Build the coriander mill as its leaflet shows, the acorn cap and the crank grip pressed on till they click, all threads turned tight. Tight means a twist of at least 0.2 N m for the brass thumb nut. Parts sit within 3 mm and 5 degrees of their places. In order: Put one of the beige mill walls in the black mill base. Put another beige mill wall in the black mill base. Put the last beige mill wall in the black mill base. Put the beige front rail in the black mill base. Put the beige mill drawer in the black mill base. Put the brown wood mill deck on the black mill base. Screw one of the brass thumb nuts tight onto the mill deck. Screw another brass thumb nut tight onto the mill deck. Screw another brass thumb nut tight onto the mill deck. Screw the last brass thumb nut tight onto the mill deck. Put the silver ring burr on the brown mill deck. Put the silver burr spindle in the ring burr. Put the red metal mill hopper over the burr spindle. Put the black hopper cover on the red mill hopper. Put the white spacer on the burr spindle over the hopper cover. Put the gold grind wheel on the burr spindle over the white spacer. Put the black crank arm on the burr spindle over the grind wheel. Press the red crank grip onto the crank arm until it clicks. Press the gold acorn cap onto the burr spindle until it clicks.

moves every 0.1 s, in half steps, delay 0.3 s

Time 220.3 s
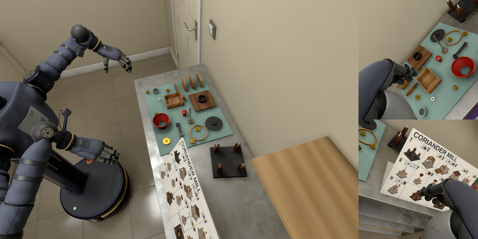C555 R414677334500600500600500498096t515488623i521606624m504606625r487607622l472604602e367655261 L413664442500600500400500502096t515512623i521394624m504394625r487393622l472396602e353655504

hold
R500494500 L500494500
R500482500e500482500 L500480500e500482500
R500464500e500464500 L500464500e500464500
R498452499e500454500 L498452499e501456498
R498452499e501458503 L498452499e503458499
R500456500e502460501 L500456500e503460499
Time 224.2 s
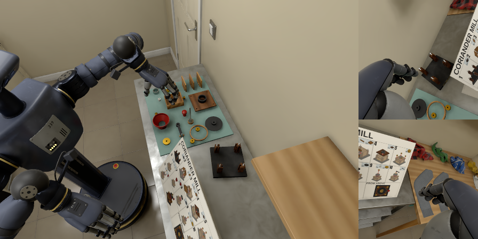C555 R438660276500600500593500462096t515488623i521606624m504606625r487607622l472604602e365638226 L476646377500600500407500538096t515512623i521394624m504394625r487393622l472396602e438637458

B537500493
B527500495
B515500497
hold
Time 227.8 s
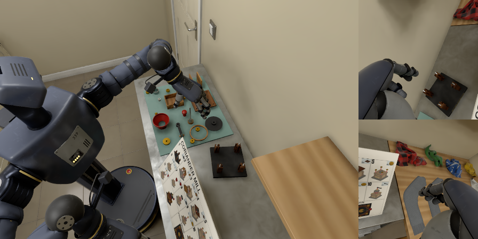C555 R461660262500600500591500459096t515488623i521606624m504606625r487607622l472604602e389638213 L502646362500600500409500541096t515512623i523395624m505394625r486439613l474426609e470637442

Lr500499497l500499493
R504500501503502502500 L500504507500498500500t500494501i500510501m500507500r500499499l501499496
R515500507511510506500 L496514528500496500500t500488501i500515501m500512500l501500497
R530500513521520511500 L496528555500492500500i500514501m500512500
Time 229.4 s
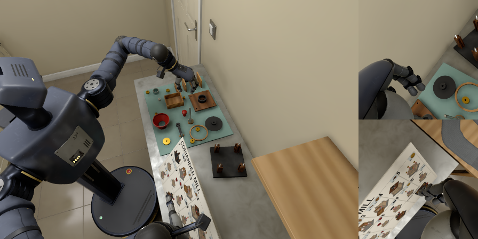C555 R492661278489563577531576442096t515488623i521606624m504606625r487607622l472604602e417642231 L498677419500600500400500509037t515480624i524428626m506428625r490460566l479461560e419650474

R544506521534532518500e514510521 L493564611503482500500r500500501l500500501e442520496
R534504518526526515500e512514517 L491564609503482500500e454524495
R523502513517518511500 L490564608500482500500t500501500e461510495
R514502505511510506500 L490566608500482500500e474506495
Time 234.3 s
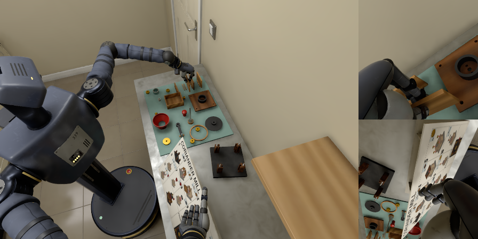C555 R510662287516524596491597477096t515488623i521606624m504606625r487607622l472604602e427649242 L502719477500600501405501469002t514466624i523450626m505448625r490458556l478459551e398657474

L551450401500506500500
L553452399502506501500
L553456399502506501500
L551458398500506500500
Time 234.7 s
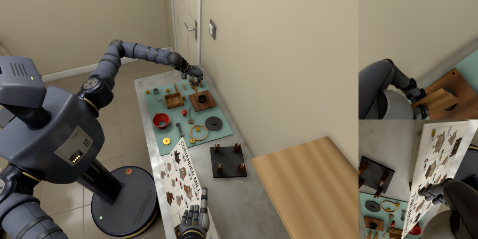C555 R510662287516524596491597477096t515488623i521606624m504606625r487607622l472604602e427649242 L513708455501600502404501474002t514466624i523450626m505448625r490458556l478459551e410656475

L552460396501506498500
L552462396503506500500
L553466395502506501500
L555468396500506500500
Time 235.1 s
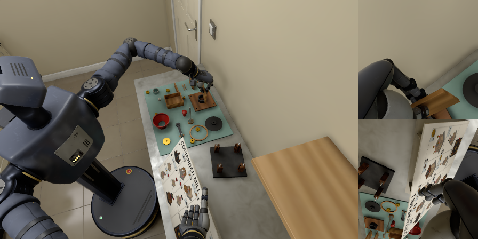C555 R510662287516524596491597477096t515488623i521606624m504606625r487607622l472604602e427649242 L524698433501600503402501478002t514466624i523450626m505448625r490458556l478459551e429652472

L553472395501506498500
L555476393501506498500e587474430
L556482392501506498500
L556486392501506498500
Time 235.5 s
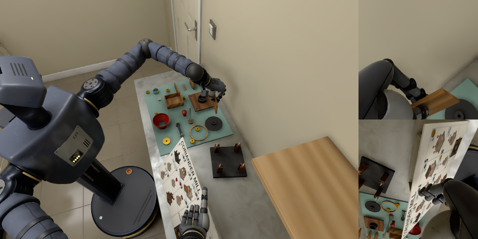C555 R510662287516524596491597477096t515488623i521606624m504606625r487607622l472604602e427649242 L536691410500600504402501482002t514466624i523450626m505448625r490458556l478459551e451648462

L553500392503506500500
L555510393501506498500
L552526396501506498500e555498406
L549544404501506498500e546506407
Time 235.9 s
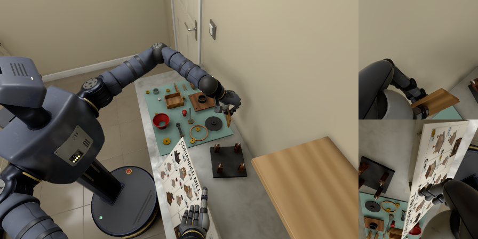C555 R510662287516524596491597477096t515488623i521606624m504606625r487607622l472604602e427649242 L549688386501600506401502487002t514466624i523450626m505448625r490458556l478459551e469643445

L542568419e536524417
L532588436500504497500e527538432
L519586462e516538457
L508576486e507530478
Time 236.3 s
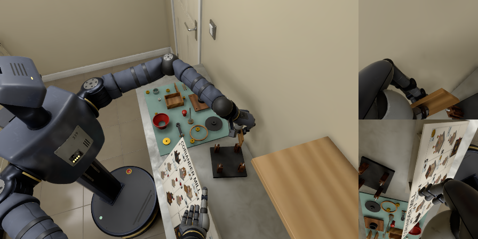C555 R510662287516524596491597477096t515488623i521606624m504606625r487607622l472604602e427649242 L560695364501600507400502491002t514466624i523450626m505448625r490458556l478459551e482643424

L503558500
L500538500
L499518502
L499506502
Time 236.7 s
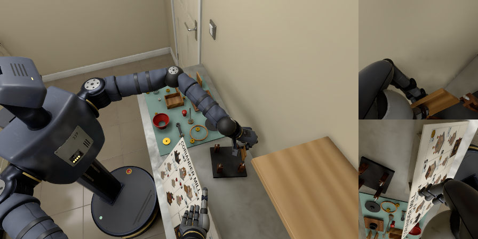C555 R510662287516524596491597477096t515488623i521606624m504606625r487607622l472604602e427649242 L564713357502600507400502493002t514466624i523450626m505448625r490458556l478459551e486651413

hold
hold
L502500501502498501500
L503500500503496502500t504477491m500507496r500499500l500499500
L504500498504496501500
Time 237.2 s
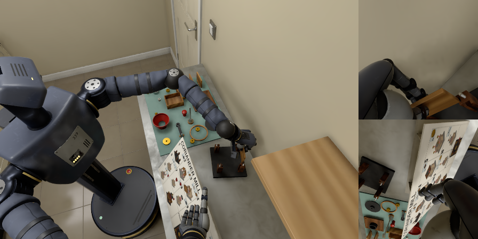C555 R510662287516524596491597477096t515488623i521606624m504606625r487607622l472604602e427649242 L564716357502600507400503493002t514466624i523450626m505448625r490458556l478459551e486653412

L503500500504496501500
L500500500503496502500
L500500500
L500500500500500500500
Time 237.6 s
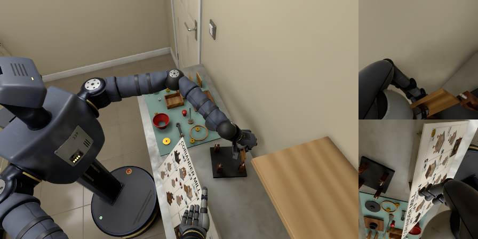C555 R510662287516524596491597477096t515488623i521606624m504606625r487607622l472604602e427649242 L564717357501600509400502491002t514465624i523450626m506448625r490457556l478458551e486653410

hold
hold
L499502502500498497500
L499504502498498496500
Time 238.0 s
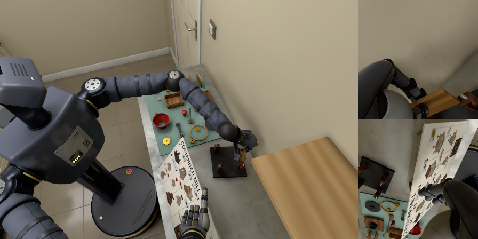C555 R510662287516524596491597477096t515488623i521606624m504606625r487607622l472604602e427649242 L564717357500600510401501489001t514465624i523450626m506447625r490457556l478458551e486653409

L500508500
L498508499
L498506496
L499504494
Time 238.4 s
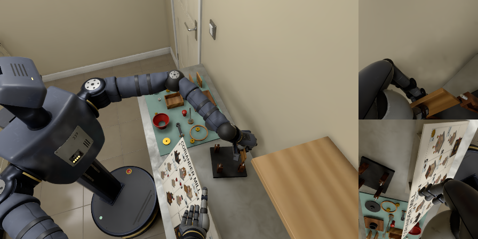C555 R510662287516524596491597477096t515488623i521606624m504606625r487607622l472604602e427649242 L564717357502600509401503488001t514465624i523450626m506447625r490457556l478458551e486654409

L501504498497500500500
L500506503494500498500
L498508506493500500500
L498510506494500501500
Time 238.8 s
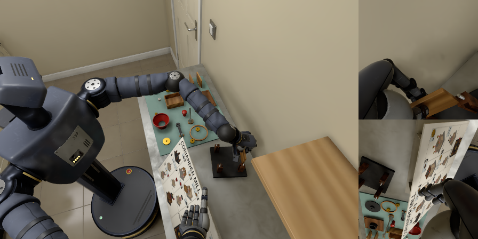C555 R510662287516524596491597477096t515488623i521606624m504606625r487607622l472604602e427649242 L564719356502600509401503488001t514465624i523450626m506447625r490457556l478458551e486654409

L499510504493500500500
L500508503
hold
hold
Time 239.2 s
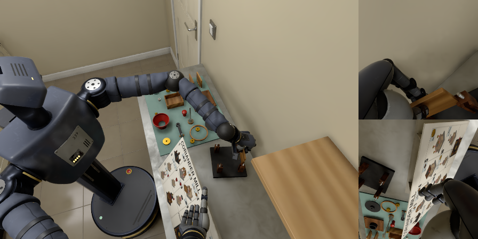C555 R510662287516524596491597477096t515488623i521606624m504606625r487607622l472604602e427649242 L564721357502600504401503488001t514465624i523449626m506447625r490457556l478458551e486656411

L500512500
L499526502498500499500
L499540502
L499546502
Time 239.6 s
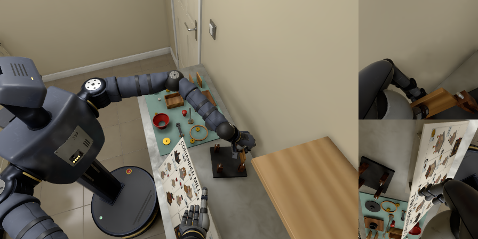C555 R510662287516524596491597477096t515488623i521606624m504606625r487607622l472604602e427649242 L564722357502600503401503488001t514465624i523449626m506447625r490457556l478458551e485656412

L498544499500500497500
L498536499e500510493
L500528500
L500518500
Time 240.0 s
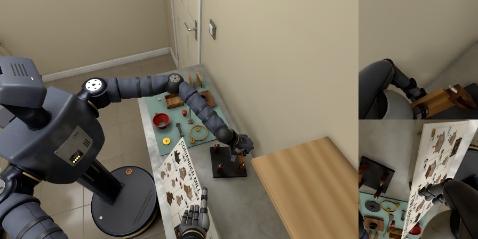C555 R510662287516524596491597477096t515488623i521606624m504606625r487607622l472604602e427649242 L564731357503600502401503488001t514465624i523449626m506447625r490457556l478458551e485660411

hold
L500502500
hold
hold
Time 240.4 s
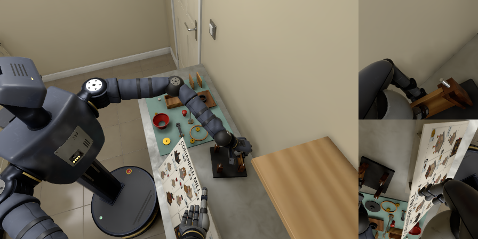C555 R510662287516524596491597477096t515488623i521606624m504606625r487607622l472604602e427649242 L564736357504600502401504488001t514465624i523449626m506447625r490457556l478458551e485663410

Lt502488497i499505498m500504498
Lt500501500i500499500m500501500
Lt500502500i500498500m500499500
Lt500502500i501494502m500497500
Lt500502500i501493502m500495500
Lt501506500i501488500m500490500r500501502l500501501
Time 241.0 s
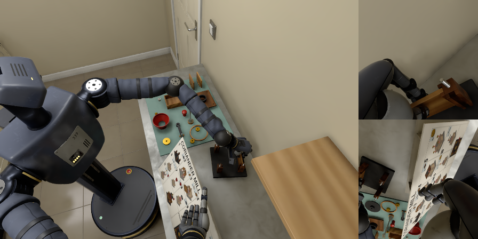C555 R510662287516524596491597477096t515488623i521606624m504606625r487607622l472604602e427649242 L564736357504600502401504488004t514467625i523450626m506447625r490457556l478458551e485663410

Lt501513500i499486499m500484500r500500504l501502505
Lt501509500i499485499r500501504l500501503
Lt500504500i500489499r500502507l501501506
Ll501501504
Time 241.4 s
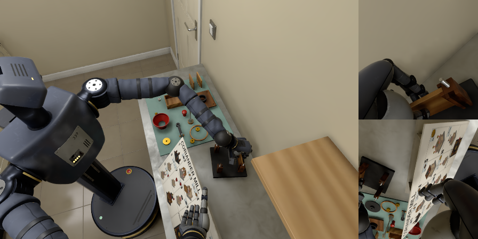C555 R510662287516524596491597477096t515488623i521606624m504606625r487607622l472604602e427649242 L564737357504600502401504488015t514471625i524442627m506440625r490458557l478459552e485663410

Lt500499500
Lr500500502l500500502
Ll500500501
L500498500r500500501
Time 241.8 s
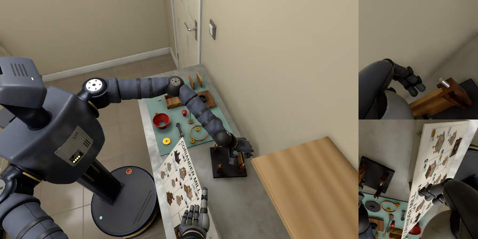C555 R510662287516524596491597477096t515488623i521606624m504606625r487607622l472604602e427649242 L564737357504600502401504488034t515478625i524429625m506429625r490460564l479461558e485663410

L499486502
L499464502
L497444520500498500500
L495428549500496500500
L491430581499496502500
L482446605499496502500e470468588
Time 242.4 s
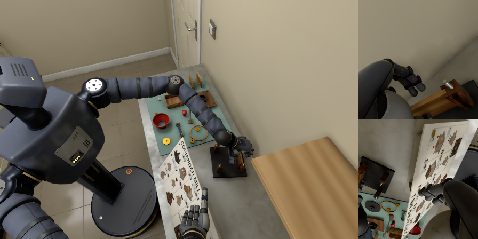C555 R510662287516524596491597477096t515488623i521606624m504606625r487607622l472604602e427649242 L564733358504600502401504488034t515478625i524429625m506429625r490460566l479461559e485661411

L475464617499494502500e459472592
L471476619499494502500
L467482618500494503500
L462490617500494503500
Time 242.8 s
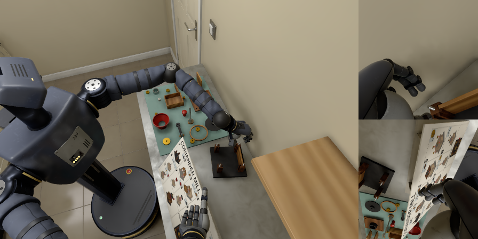C555 R510662287516524596491597477096t515488623i521606624m504606625r487607622l472604602e427650242 L562719374504600502401504485034t515478625i524429625m506429625r490460566l479461559e481654427

L460492618499494502500
L457498618499496502500
L455500617499496502500
L454502616500494503500
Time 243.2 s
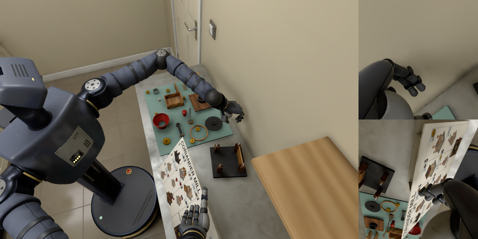C555 R510662287516524596491597477096t515488623i521606624m504606625r487607622l472604602e427649242 L555715400503600501402503480034t515478625i524429625m506429625r490460566l479461559e468652446

L452504615502494501500
L448506614500494500500
L446508612499496502500
L446508612499496502500
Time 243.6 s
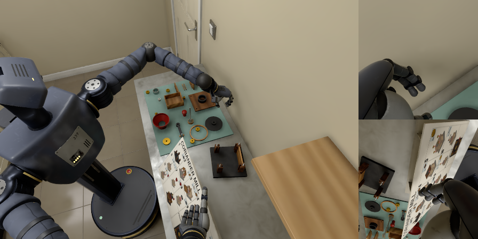C555 R510662287516524596491597477096t515488623i521606624m504606625r487607622l472604602e427649242 L545715426502600501403502476034t515478625i524429625m506429625r490460566l479461559e452652461

L443510613499494502500
L442512612
Re501500498 L441514609500496500500e432500516
L440516608502494501500e437502512
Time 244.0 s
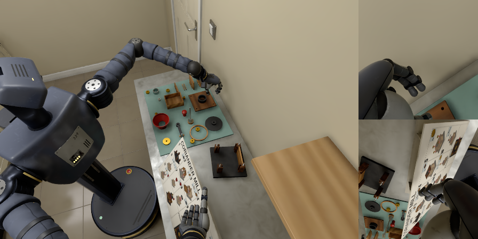C555 R510662287516524596491597477096t515488623i521606624m504606625r487607622l472604602e427649242 L533716451501600500404501473034t515478625i524429625m506429625r490460566l479461559e434651470

L438520606e443500509
L435524607499496502500e450498507
L441524593499496502500e459500504
L451524576500496500500e469502501
